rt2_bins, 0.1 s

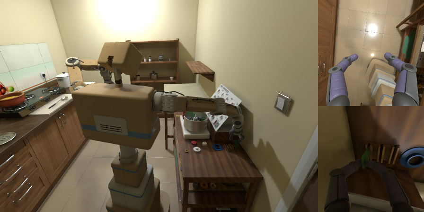R 365 -714 61, 24 -11 -96, -26 95 -17, 5, tips 0 -29 145, 0 -7 141. L 402 336 352, 31 15 -94, 43 -90 0, 65, tips 0 41 146, 0 -41 146. Base. Camera -668 -443 822, 86 27 -43, 29 -96 -4

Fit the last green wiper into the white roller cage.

0 128 128 128 128 128 128 255 128 135 125 128 120 121 128 128 128 128 128 128 123 128 128 128 128 128 128 128 128 128
